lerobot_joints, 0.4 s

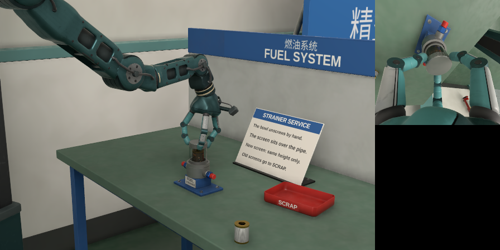R joints 17 46 50 -6 -69 -168, 607 -161 143, -20 10 -97, -86 45 22, 54, tips 0 -33 152, 32 18 152, -31 18 152. Torso joints 830. Base. Camera -676 -798 567, 86 45 -25, 47 -88 0
{"j1.pos": 16.5, "j2.pos": 45.8, "j3.pos": 50.2, "j4.pos": -5.5, "j5.pos": -69.4, "j6.pos": -168.2, "grip.pos": 36, "thumb_x.pos": 0.0, "thumb_y.pos": -33.1, "thumb_z.pos": 152.0, "index_x.pos": 31.8, "index_y.pos": 18.4, "index_z.pos": 152.4, "middle_x.pos": -30.6, "middle_y.pos": 17.7, "middle_z.pos": 152.1, "t1.pos": 830.0, "forward.pos": 0.0, "left.pos": 0.0, "turn_left.pos": 0.0}

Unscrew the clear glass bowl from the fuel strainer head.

{"j1.pos": 15.5, "j2.pos": 47.2, "j3.pos": 47.6, "j4.pos": -21.2, "j5.pos": -77.6, "j6.pos": -127.8, "grip.pos": 44, "thumb_x.pos": 0.0, "thumb_y.pos": -41.8, "thumb_z.pos": 152.2, "index_x.pos": 36.2, "index_y.pos": 20.6, "index_z.pos": 152.4, "middle_x.pos": -35.7, "middle_y.pos": 20.7, "middle_z.pos": 152.1, "t1.pos": 830.0, "forward.pos": 0.1, "left.pos": 0.0, "turn_left.pos": 0.0}
